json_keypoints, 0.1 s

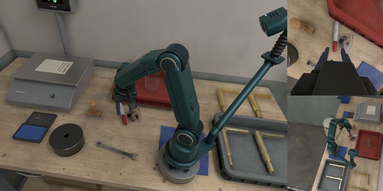R 276 48 70, 16 -7 -98, -37 -93 0, 40. Camera -168 326 641, 56 -48 -68, -61 -79 5
{"arm": {"points": [256.2, 56.1, 188.2, 286.5, 76.0, 70.0, 264.7, 20.5, 70.1]}}

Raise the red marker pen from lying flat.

{"arm": {"points": [258.4, 55.2, 176.2, 288.6, 75.2, 58.0, 266.8, 19.6, 58.1]}}
